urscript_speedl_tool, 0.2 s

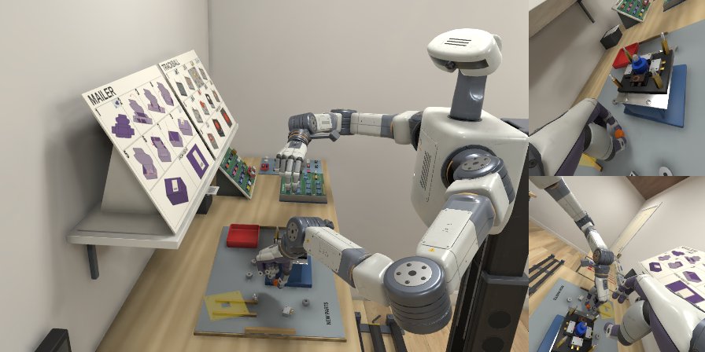R 91 469 1136, -11 91 -39, -25 -41 -88, 43, tips 14 18 124, 24 76 125, 6 76 125, -10 40 66, -22 39 59. L 46 668 972, 0 100 0, 67 0 -74, 3, tips 15 -34 124, 16 -59 125, 6 -45 63, -10 -43 56, -22 -42 51. Base. Camera 1579, 1 36 93, 100 -2 0

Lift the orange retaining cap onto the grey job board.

speedl(in_tool([0.026, 0.072, 0.129, 0.57, -0.28, 0.70]), a=5) # right
rq_move(140) # right
set_thumb([0.000, 0.000, 0.000]) # right
set_index([0.000, 0.000, 0.000]) # right
set_middle([0.000, 0.000, 0.000]) # right
set_ring([0.000, 0.000, 0.000]) # right
set_little([0.000, 0.000, 0.000]) # right
speedl(in_tool([-0.004, -0.003, 0.109, 0.00, 0.02, -0.23]), a=5) # left
rq_move(254) # left
set_thumb([0.000, 0.007, 0.005]) # left
set_index([0.000, 0.000, 0.000]) # left
set_middle([0.000, 0.000, 0.000]) # left
set_ring([0.000, 0.000, 0.000]) # left
set_little([0.000, 0.000, 0.000]) # left
set_base([0.000, 0.000, 0.00])
